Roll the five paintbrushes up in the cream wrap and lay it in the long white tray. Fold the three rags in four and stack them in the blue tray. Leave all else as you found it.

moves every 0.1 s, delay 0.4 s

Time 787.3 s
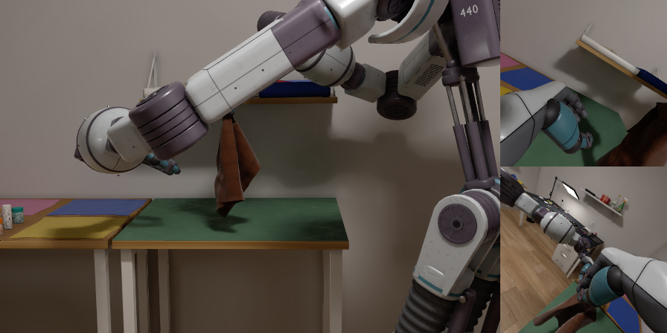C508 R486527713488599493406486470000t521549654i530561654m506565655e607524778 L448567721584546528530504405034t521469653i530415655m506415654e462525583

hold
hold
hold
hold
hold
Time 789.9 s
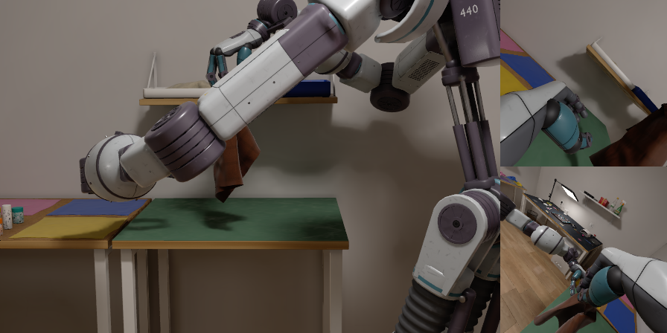C508 R486516713488599493406486470000t521549654i530561654m506565655e603518780 L451569718591518537537502407034t521469653i530415655m506415654e469534581

R500488499 L507505497504498490500e524524505
R500487499 L507505498505498491500e522521504
R500488499 L508505498505498491500e522520505
R500488500 L509505498505498490500e526522506
R500486500 L509504499505497491500e528522508
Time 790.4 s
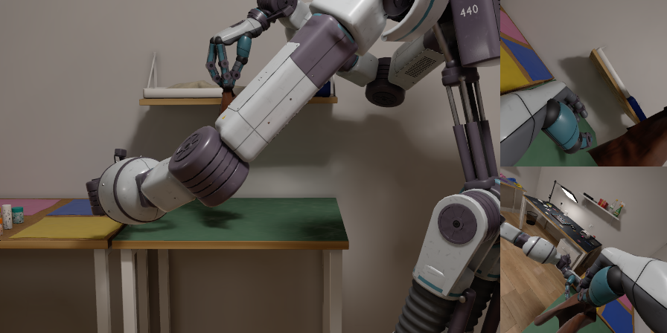C508 R486510713488599493406486470000t521549654i530561654m506565655e600515781 L455570716591498541541500409034t521469653i530415655m506415654e480546582

R500488499 L510506499505498491500e529522508
R500487499 L511505498505498491500e526519507
R500488500 L511506498505498490500e527518507
R500487499 L510503499505498491500e528517509
R500489499 L511505500505498492500
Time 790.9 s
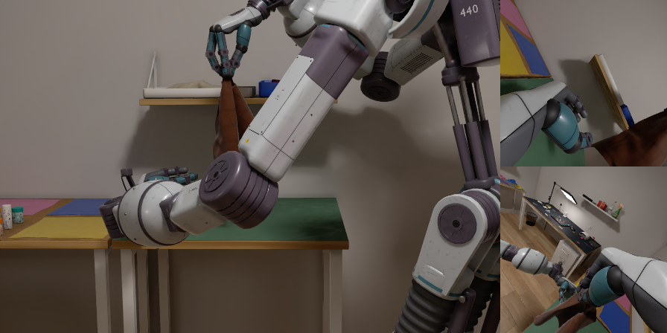C508 R486503712488599493406486470000t521549654i530561654m506565655e597511782 L459572715587479544545501411034t521469653i530415655m506415654e493558584

R500491500 L509504500504498493500
R500493500 L506502500502499495500
L503501500501500497500
hold
hold
